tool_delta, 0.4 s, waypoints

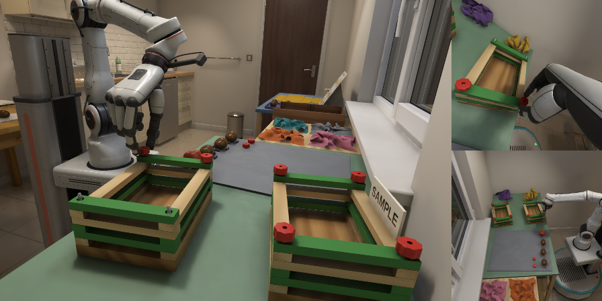R -194 214 649, 0 100 -1, -45 -1 -89, 14, tips 21 43 176, 22 93 177, 9 63 99, -14 59 88, -31 58 79. Base. Camera 347, 1 32 95, 100 -4 0

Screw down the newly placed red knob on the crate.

R500500500500500500489t480508500i519492500m500500499r500500500l501500499 B500500500
